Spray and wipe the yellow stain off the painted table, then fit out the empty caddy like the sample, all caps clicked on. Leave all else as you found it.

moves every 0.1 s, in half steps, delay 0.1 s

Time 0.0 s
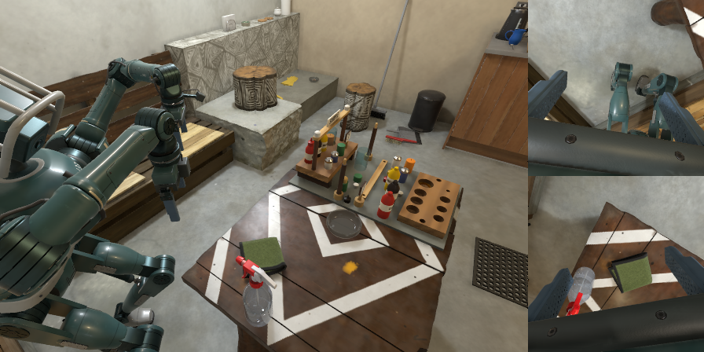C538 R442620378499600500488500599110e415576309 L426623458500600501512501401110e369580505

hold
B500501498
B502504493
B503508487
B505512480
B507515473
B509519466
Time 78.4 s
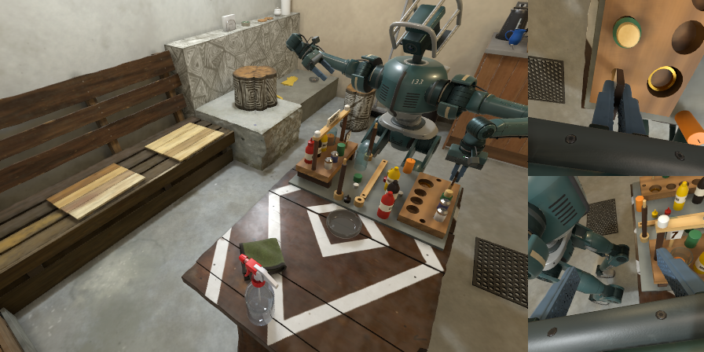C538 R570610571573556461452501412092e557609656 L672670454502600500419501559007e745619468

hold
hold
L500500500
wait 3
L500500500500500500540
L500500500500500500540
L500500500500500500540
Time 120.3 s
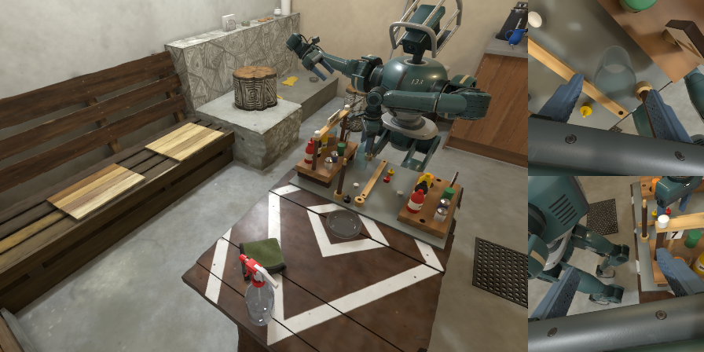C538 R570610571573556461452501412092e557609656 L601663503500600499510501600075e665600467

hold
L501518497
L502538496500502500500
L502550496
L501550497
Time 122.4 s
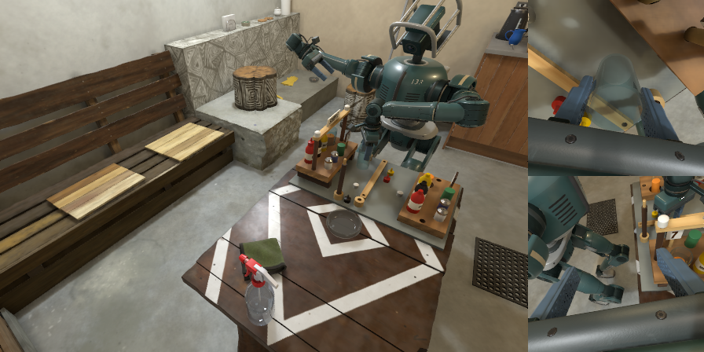C538 R570610571573556461452501412092e557609656 L604672501501600499508501600055e666606465

L575450450500480500500
L580452447500478500500
L578452448500478500500
L578452448499478498500
L578452448499478498500e595490496
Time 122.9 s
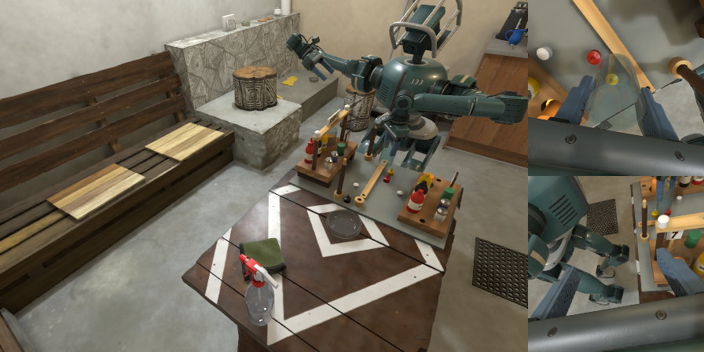C538 R570610571573556461452501412092e557609656 L623659488500600499489501599055e689600458

L577454446499478498500e595494501
L580460447500478500500e593506504
L583474444500478500500e595516508
L581494445499478498500
L576518449501478497500
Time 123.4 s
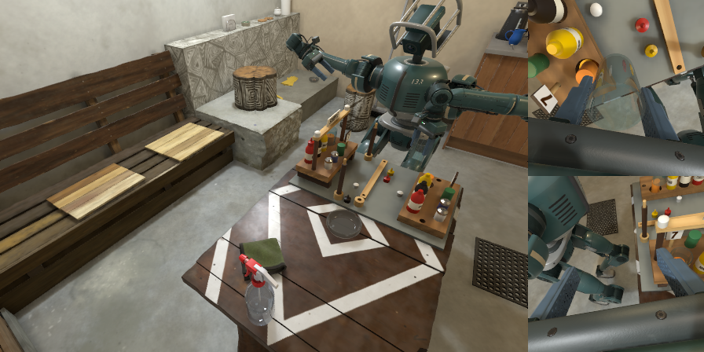C538 R570610571573556461452501412092e557609656 L645650473500600499469501595055e715601459

L560534459502482499500
L539538472500490500500
L519528485497496499500
L506512494499498498500
L502502499
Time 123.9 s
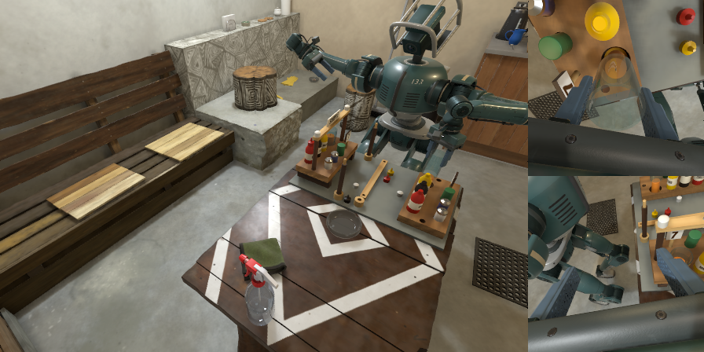C538 R570610571573556461452501412092e557609656 L656657466501600499459502591055e730609461

hold
hold
L498512501
L498528501
L500534500
L500532500
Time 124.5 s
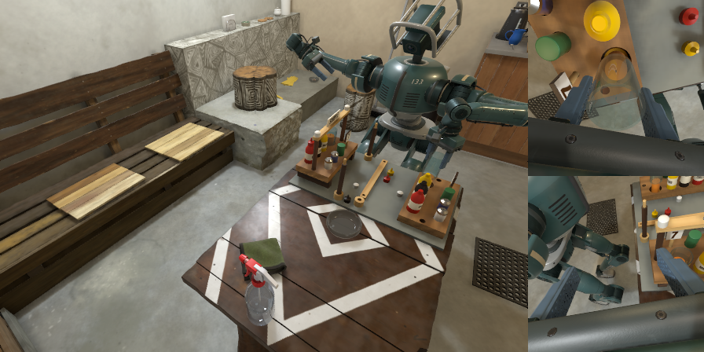C538 R570610571573556461452501412092e557609656 L656660466501600499459502591055e729610461

L500530500
L500526500
L500516500
hold
hold
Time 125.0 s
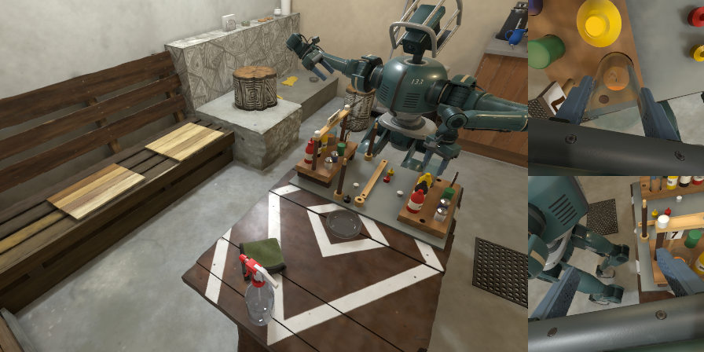C538 R570610571573556461452501412092e557609656 L656667466501600499459502591055e730612460

hold
L500502500
L500506500
L500510500
L500510500
L500512500
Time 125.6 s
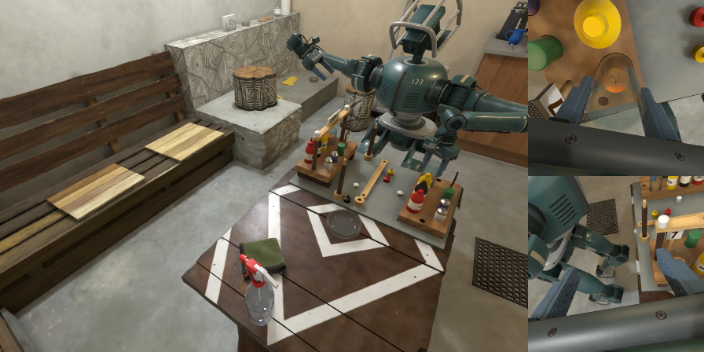C538 R570610571573556461452501412092e557609656 L656669466501600499459502591055e730613460

L500512500
L500512500
L500510500
L500510500
L500510500
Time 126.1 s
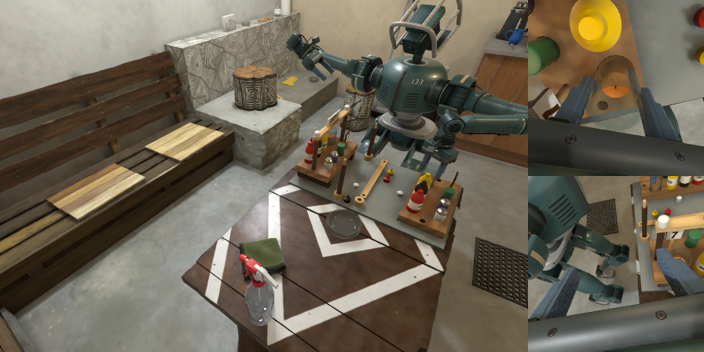C538 R570610571573556461452501412092e557609656 L656672466501600499459502591055e730614460

L500512500
L500512500
L500508500
hold
hold
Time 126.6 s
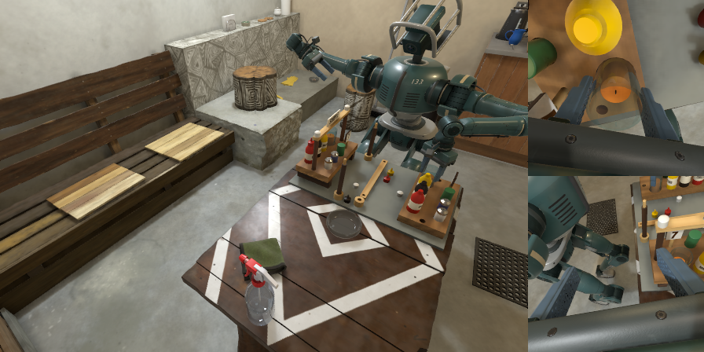C538 R570610571573556461452501412092e557609656 L656674466501600499459502591055e730615460

L500502500500500500520
hold
hold
hold
hold
hold
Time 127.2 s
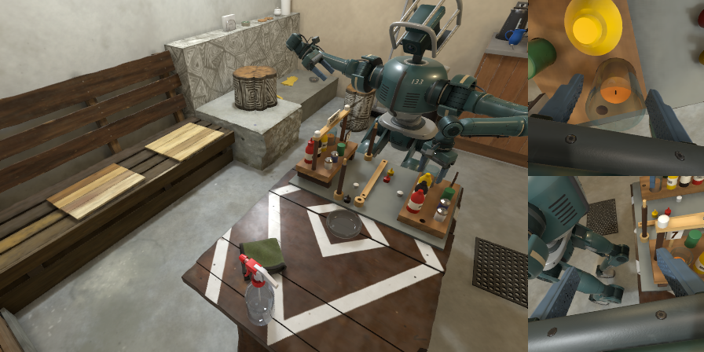C538 R570610571573556461452501412092e557609656 L656675466501600499459501591075e730615460

L500484500e501488502
L500456500
L484436505500502500500
L460430516500508500500
L437450524500514500500
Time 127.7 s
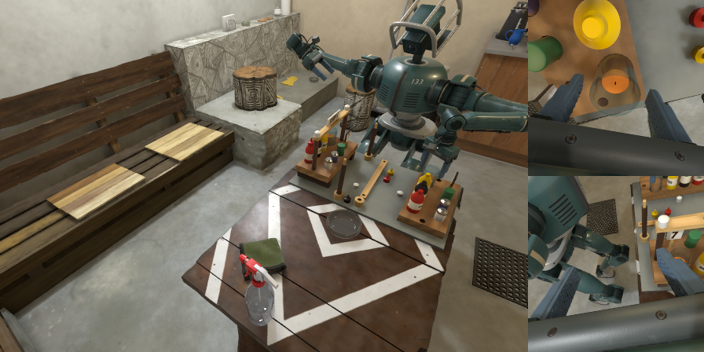C538 R570610571573556461452501412092e557609656 L655667466501600499459501591075e729611460

L422486531500518500500
L419522533500518500500e410478486
L422548531500518500500
L427560528501516502500
L435564525501516502500
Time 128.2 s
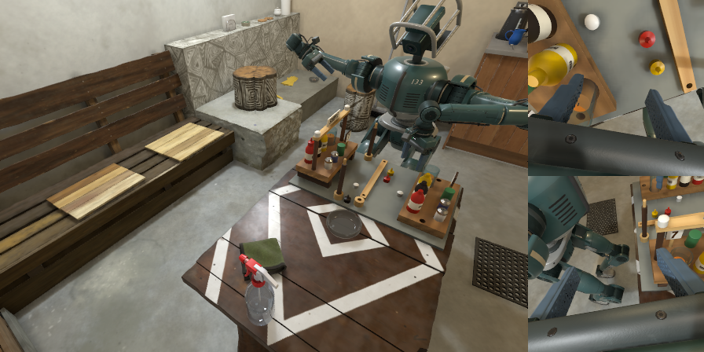C538 R570610571573556461452501412092e557609656 L636665473501600498473502596075e708605456

L445554521501514502500
L459540517500510500500
L474526512
L489512505498502501500
hold
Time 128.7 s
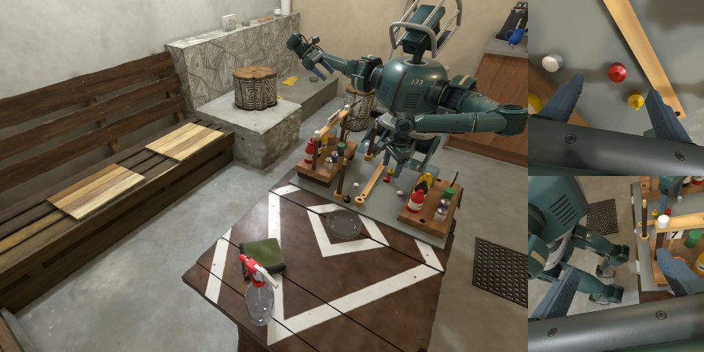C538 R570610571573556461452501412092e557609656 L623678479502600499484501599075e692609456

hold
hold
hold
L500500500500500500471
hold
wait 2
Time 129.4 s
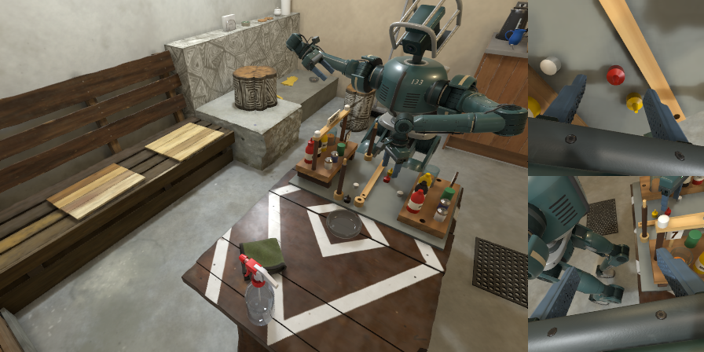C538 R570610571573556461452501412092e557609656 L623678479501600498484502599064e692609456

hold
hold
L502516499
L502542499503500501500
L502560499e492518498
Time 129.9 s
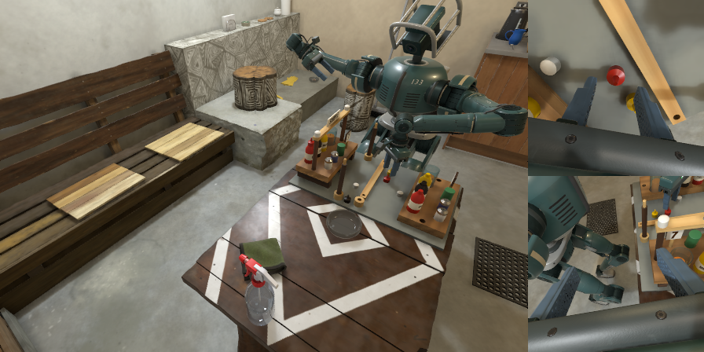C538 R570610571573556461452501412092e557609656 L623679479501600498484502599046e692610456

L500558500e492516498
L500540500e490518499
L500518500
hold
hold
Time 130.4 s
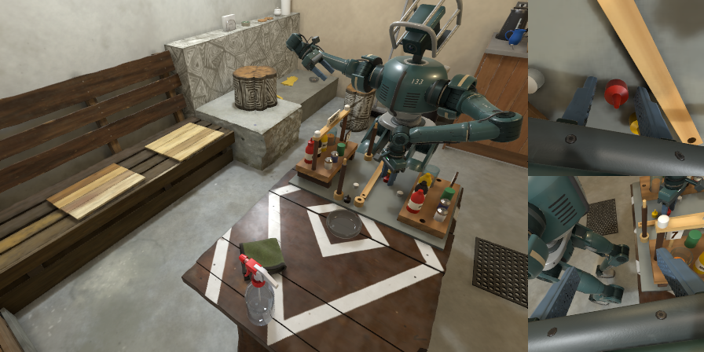C538 R570610571573556461452501412092e557609656 L623691478501600500484501599046e690614455

L500500500500500500460
L500500500500500500460
L500500500500500500460
hold
hold
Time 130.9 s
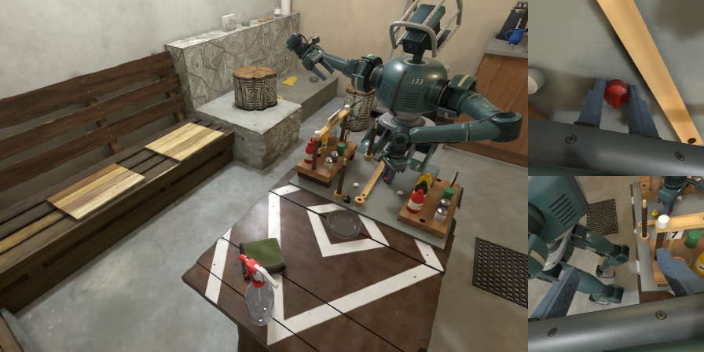C538 R570610571573556461452501412092e557609656 L623691478501600499484501599025e690614455

hold
L501496497
L501472487499494498500
L503448472499486498500
L505432452500476500500
L507430434500466500500
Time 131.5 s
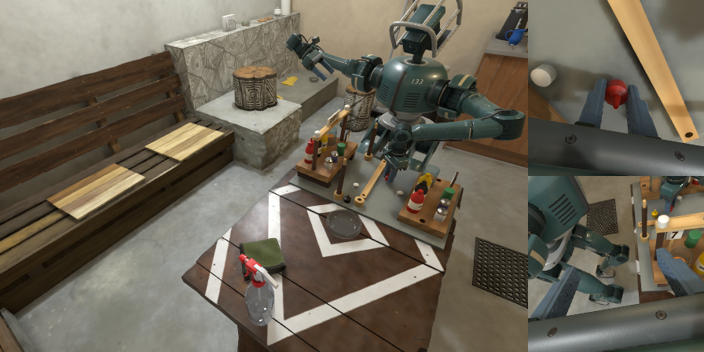C538 R570610571573556461452501412092e557609656 L623685476501600499480501598024e692612455

L509428425500462500500
L509428425499462498500
L509428425499462498500e520472506
L509430425500462500500e512472507
L510436423500462500500
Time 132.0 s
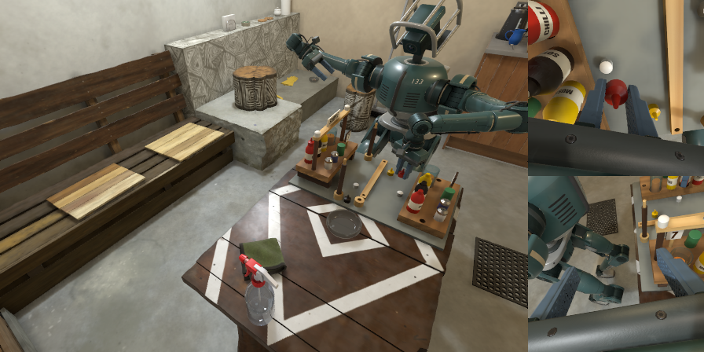C538 R570610571573556461452501412092e557609656 L626666457502600500449501586024e699606456

L509446418497462499500
L510466415497464499500
L510484415499468498500
L507506434499476498500
L504518457497484499500
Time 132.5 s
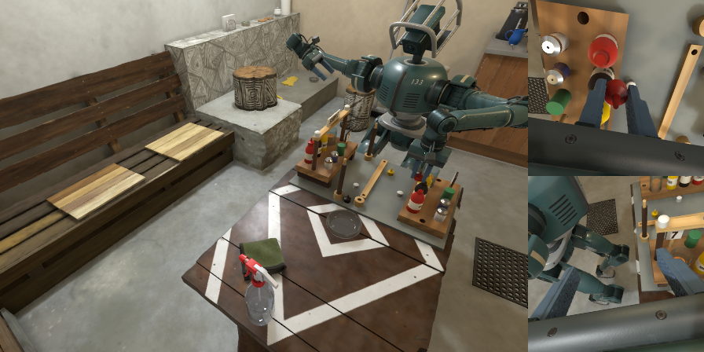C538 R570610571573556461452501412092e557609656 L629655436502600500423502564024e699603457

L501516480498492501500
hold
hold
hold
L502510499
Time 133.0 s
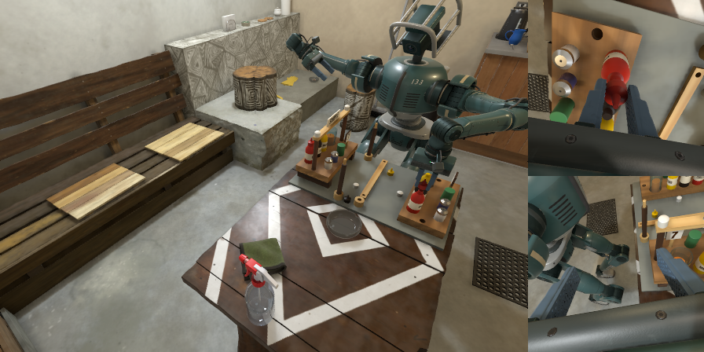C538 R570610571573556461452501412092e557609656 L629657430502600500419502558024e698604456

L502520499
L500524500
L500522500
L500518500
L500516500
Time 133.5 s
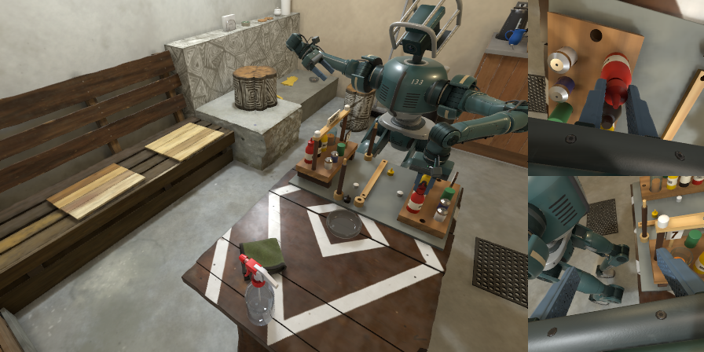C538 R570610571573556461452501412092e557609656 L630662430502600500419502558024e698606456

L499514498
L500516500
L500522500
L500528500
hold
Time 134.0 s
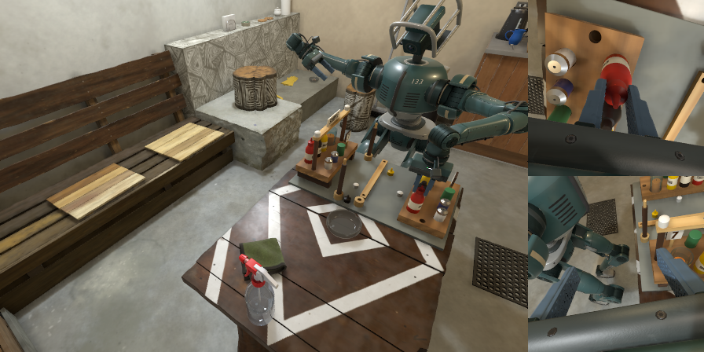C538 R570610571573556461452501412092e557609656 L629663430501600499419502558024e698607456

hold
L500516500
L500506500
L500504500
hold
L501504502
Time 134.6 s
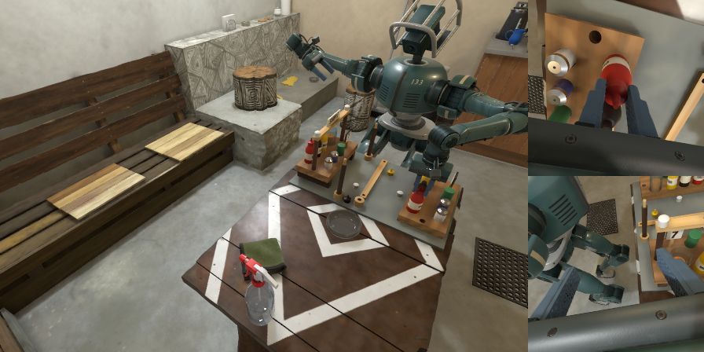C538 R570610571573556461452501412092e557609656 L629663430502600499419502558024e698607456

hold
L500500500500500500500
hold
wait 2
L500500500500500500521
hold
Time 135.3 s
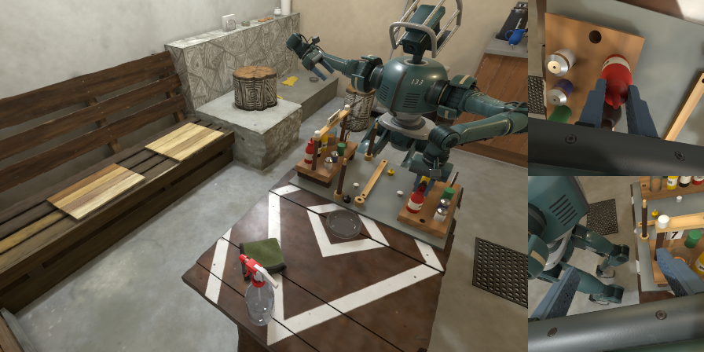C538 R570610571573556461452501412092e557609656 L629663430502600499419502558025e698607456

hold
hold
L500498500
L498478501
L497452502
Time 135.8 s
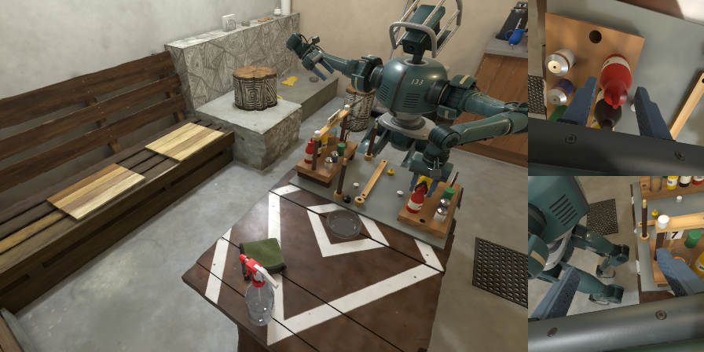C538 R570610571573556461452501412092e557609656 L629663430502600499419502558045e698607456

L472438511498504501500
L440438522497508502500
L420450530493510504500
L413460534494512506500
L408472535494512506500
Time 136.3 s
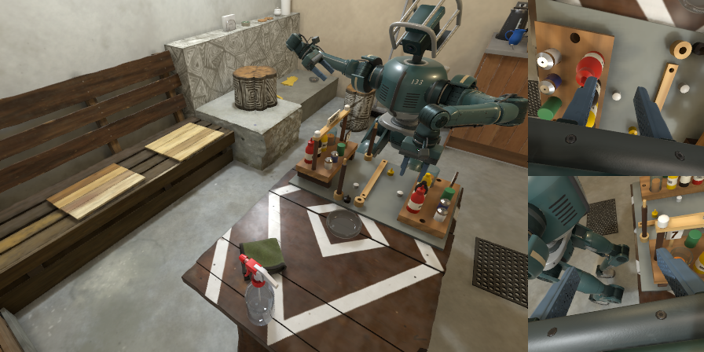C538 R570610571573556461452501412092e557609656 L616649435499600496422502563045e690601458

L403480538493512507500
L403482538493510507500
L405482537493510507500e421488536
L404484535493512507500e418490543
L402484536493512507500
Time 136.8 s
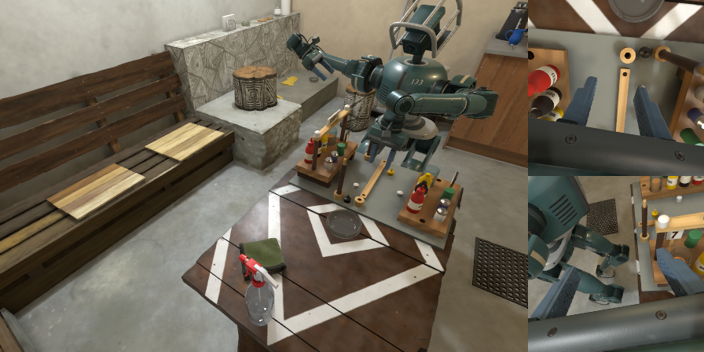C538 R570610571573556461452501412092e557609656 L591643444493599491429502570045e669598465

L407486536494510506500
L413488534494510506500
L430492528494508506500
L446496520496506505500
L470498509498504504500
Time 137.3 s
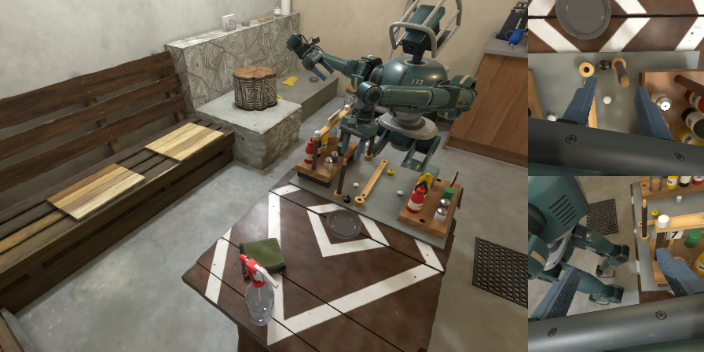C538 R570610571573556461452501412092e557609655 L570640453488598487435502576045e648599480

hold
hold
hold
hold
L499530498500500500492
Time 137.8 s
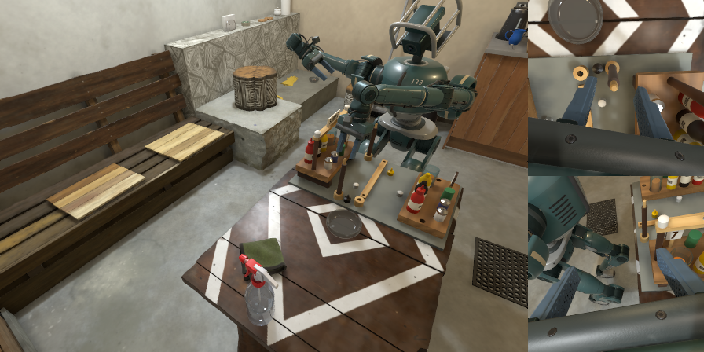C538 R570610571573556461452501412092e557609655 L567640453486598486437502577045e645600483

L499558498
L501574497
L500570500
L500560500
L500548500
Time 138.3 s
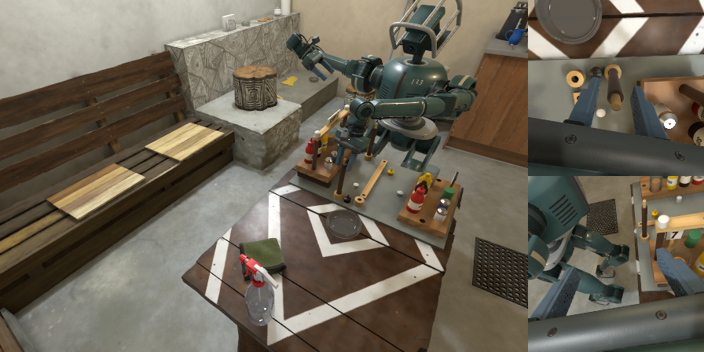C538 R570610571573556461452501412092e557609656 L567655453486598486437502577037e647605478

L500528500
hold
hold
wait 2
L500500500500500500473
hold
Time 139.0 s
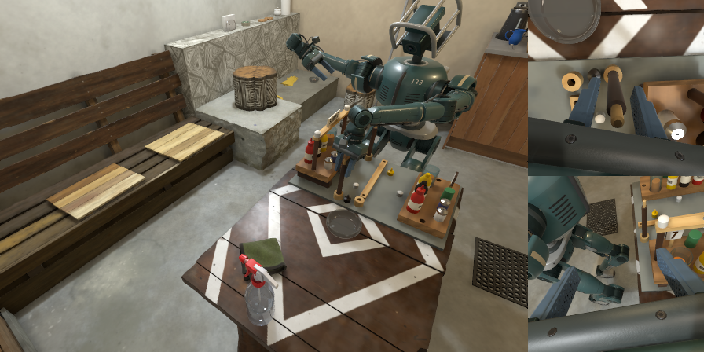C538 R570610571573556461452501412092e557609656 L567660453486598486437502577037e648608477

hold
hold
hold
hold
L500494500
L502470499
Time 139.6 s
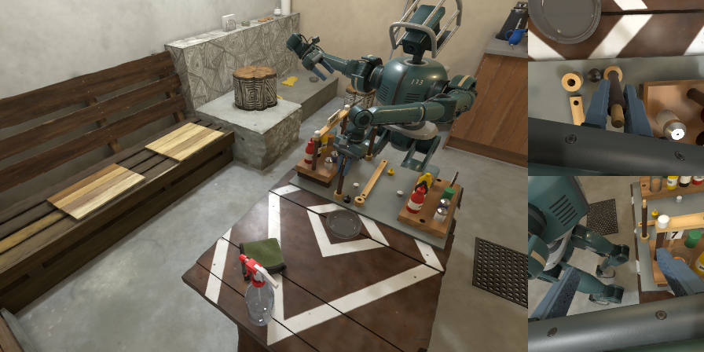C538 R570610571573556461452501412092e557609656 L567660453486598486437502577017e648608477

L508444495
L536440479500496500500
L564450459500492500500
L581464448500490500500
L585472448500490500500e580476454
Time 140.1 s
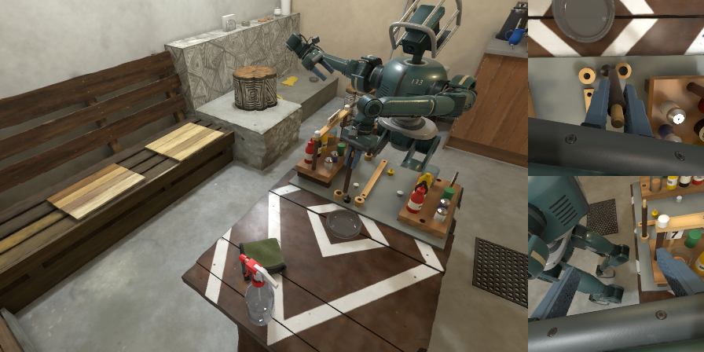C538 R570610571573556461452501412092e557609656 L574649449486598486435502576017e654602473

L586480445500490500500e581480460
L587486442500490500500
L585494441500490500500
L586498438499490498500
L586500438501490497500
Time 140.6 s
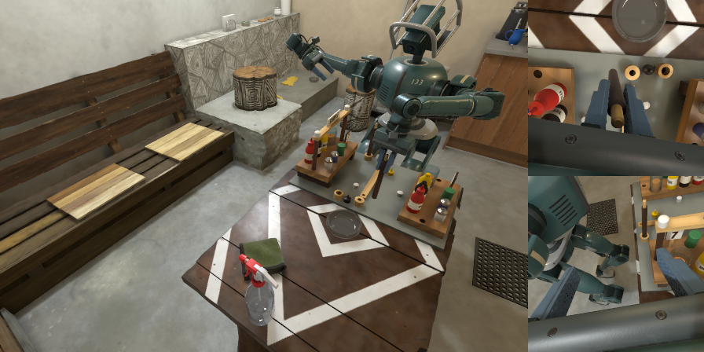C538 R570610571573556461452501412092e557609656 L596644434487598484428501569017e675599463

L584502439502490499500
L583500437500490500500
L584502439500490500500
L582508454500490500500
L577518472500490500500e565506494
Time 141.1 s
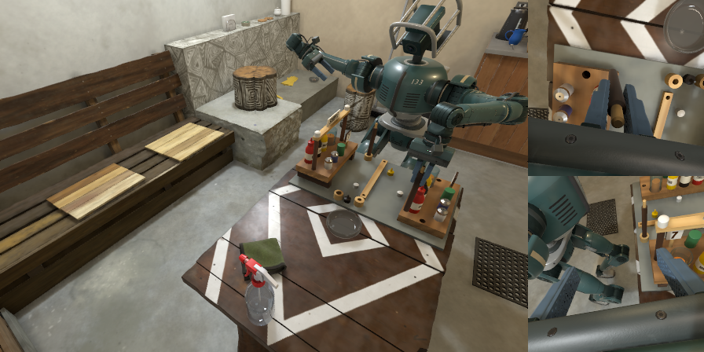C538 R570610571573556461452501412092e557609656 L619644418489598484422502562017e692601458

L556528488
L532530498500496500500
L512522504
hold
hold
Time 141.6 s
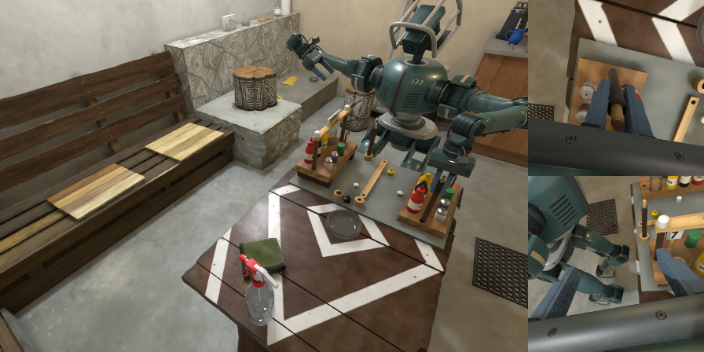C538 R570610571573556461452501412092e557609656 L632650415490598483419502558017e704603457

L500500500
hold
L500504500
L500510500
L500512500
L501512502
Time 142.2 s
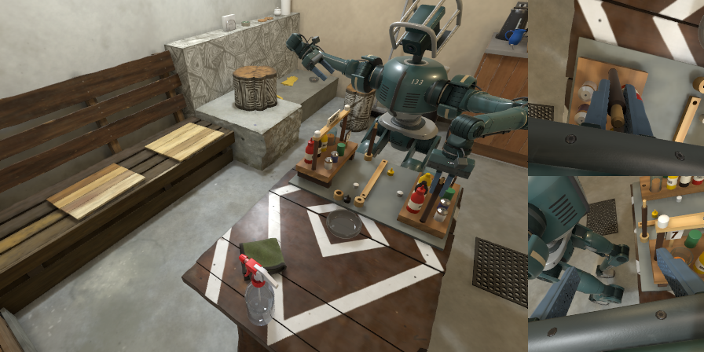C538 R570610571573556461452501412092e557609656 L632652415490598483419502558017e704604457

L501512502
L500512500
L500512500
L500512500
L500512500
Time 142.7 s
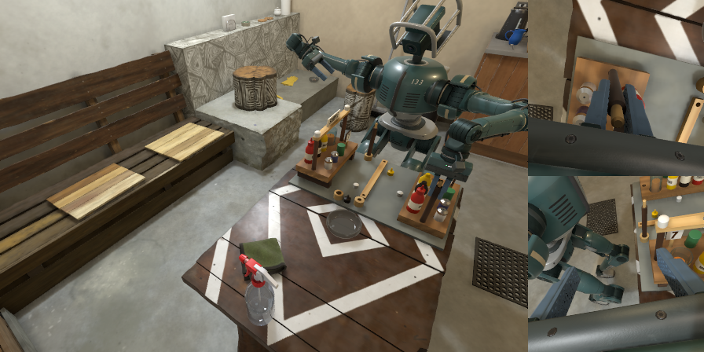C538 R570610571573556461452501412092e557609656 L632655415490598483419502558017e705605456

L500510500
L500510500
L500512500
L500512500
hold
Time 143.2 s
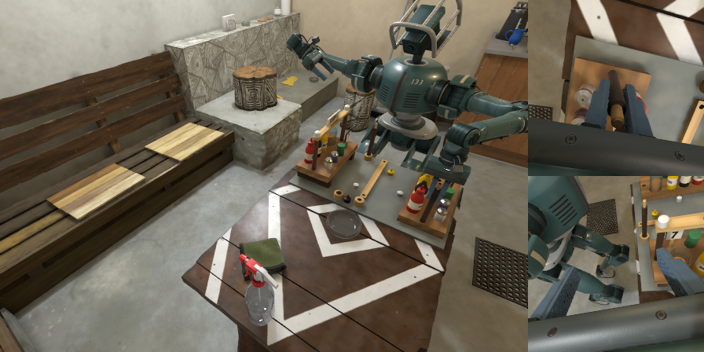C538 R570610571573556461452501412092e557609656 L632658415490598483419502558017e705606456

hold
hold
L500502500500500500528
hold
hold
hold
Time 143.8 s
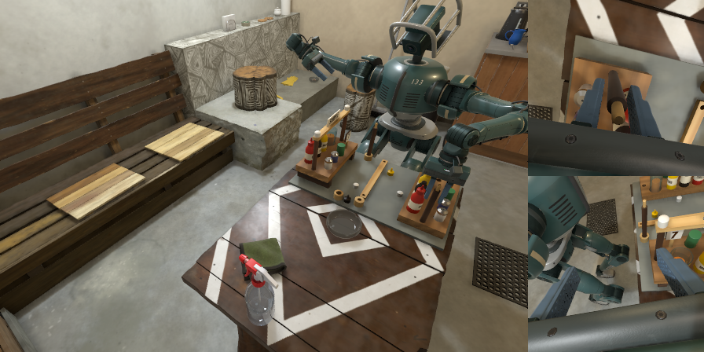C538 R570610571573556461452501412092e557609656 L632658415490598483419502558033e705606456

hold
hold
hold
L500480500
L500448500
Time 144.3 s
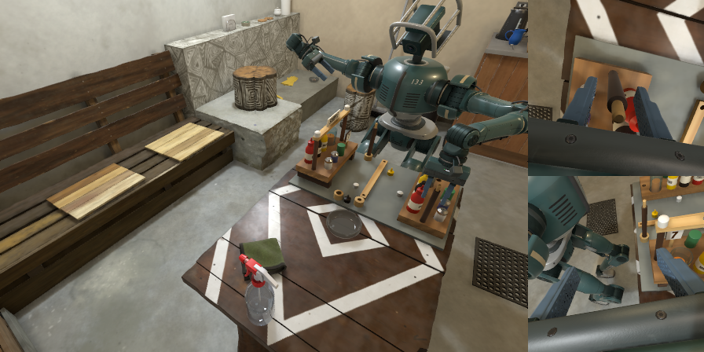C538 R570610571573556461452501412092e557609656 L632658415490598483419502558045e705606456

L497420502500496500500
L492406505503492501500
L481418512506484501500
L471442518508472502500
L462476522510466501500
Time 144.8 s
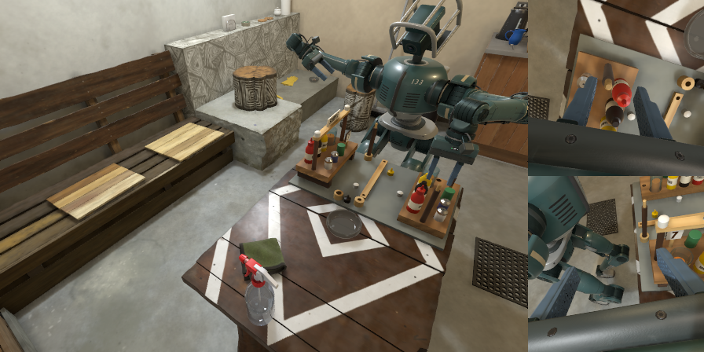C538 R570610571573556461452501412092e557609656 L629638417490598485414499551045e701600458

L457504525510464501500e455488507
L456526528510464501500
L456534528511464502500
L453540527511464502500
L453542527511464502500
